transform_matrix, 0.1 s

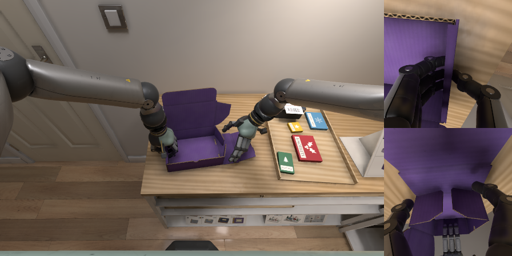R 550 -156 848, -9 49 -87, -99 -16 1, 126, tips 0 -68 144, 23 46 147, 0 82 142, -23 84 140. L 514 102 839, 2 -8 -100, -15 98 -8, 3, tips 0 12 141, 23 -8 145, 0 -8 144, -23 -8 144. Base. Head 0 53. Camera 127 -1 1506, 60 0 -80, 0 -100 0
right matrix: 0.132 -0.988 -0.085 0.550 -0.858 -0.157 0.489 -0.156 -0.496 0.009 -0.868 0.848; gripper: 0.126; thumb: 0.000 -0.068 0.144; index: 0.023 0.046 0.147; middle: 0.000 0.082 0.142; ring: -0.023 0.084 0.140
left matrix: -0.988 -0.152 0.020 0.514 -0.153 0.985 -0.080 0.102 -0.007 -0.082 -0.997 0.839; gripper: 0.003; thumb: 0.000 0.012 0.141; index: 0.023 -0.008 0.145; middle: 0.000 -0.008 0.144; ring: -0.023 -0.008 0.144
base: 0.000 0.000 0.000
head: 0.000 0.920

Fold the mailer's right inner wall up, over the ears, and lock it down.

right matrix: 0.131 -0.988 -0.086 0.551 -0.866 -0.156 0.474 -0.156 -0.482 0.013 -0.876 0.847; gripper: 0.110; thumb: 0.000 -0.054 0.145; index: 0.023 0.050 0.146; middle: 0.000 0.071 0.147; ring: -0.023 0.073 0.146
left matrix: -0.988 -0.152 0.010 0.511 -0.152 0.985 -0.078 0.103 0.002 -0.079 -0.997 0.826; gripper: 0.000; thumb: 0.000 -0.014 0.126; index: 0.023 0.005 0.139; middle: 0.000 0.005 0.139; ring: -0.023 0.005 0.139
head: 0.003 0.920
